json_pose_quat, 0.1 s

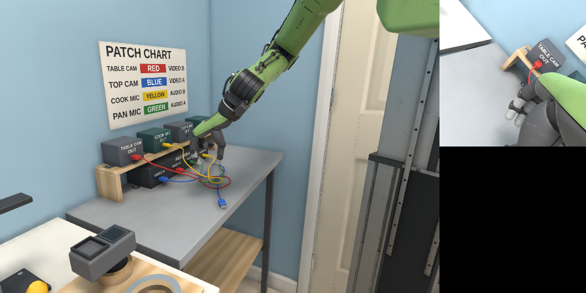R 265 -389 934, -7 -5 -100, 69 -72 -2, 33, tips 15 22 124, 24 71 125, 6 71 125, -10 40 66. Base. Camera 605 178 1174, -53 -80 -29, -83 55 -1
{"arm": {"position": [0.265, -0.389, 0.934], "rotation": [0.008, 0.927, 0.371, -0.044], "gripper": 0.033, "thumb": [0.015, 0.022, 0.124], "index": [0.024, 0.071, 0.125], "middle": [0.006, 0.071, 0.125], "ring": [-0.010, 0.040, 0.066]}, "base": [0.000, 0.000, 0.000]}

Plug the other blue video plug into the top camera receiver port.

{"arm": {"position": [0.262, -0.390, 0.909], "rotation": [-0.008, 0.899, 0.436, -0.030], "gripper": 0.034}}
